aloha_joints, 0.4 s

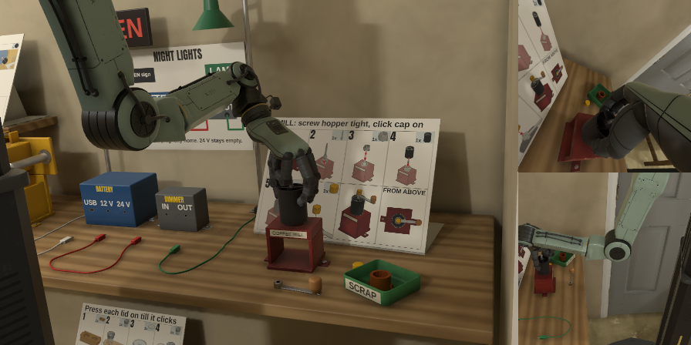R joints -7 8 91 -37 -107 97, 516 -68 155, 0 0 -100, -15 -99 0, 54, tips 18 18 148, 32 92 150, 8 92 150, -14 52 67. Torso joints 830. Camera -367 -731 494, 74 63 -25, 63 -77 -8
[-0.129, 0.147, 1.582, -0.650, -1.867, 1.697, 0.47, 0.018, 0.018, 0.148, 0.032, 0.092, 0.150, 0.008, 0.092, 0.150, -0.014, 0.052, 0.067, 0.830]

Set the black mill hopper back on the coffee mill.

[-0.130, 0.147, 1.581, -0.651, -1.866, 1.698, 0.58, 0.019, 0.014, 0.148, 0.031, 0.098, 0.150, 0.008, 0.098, 0.150, -0.014, 0.051, 0.073, 0.830]
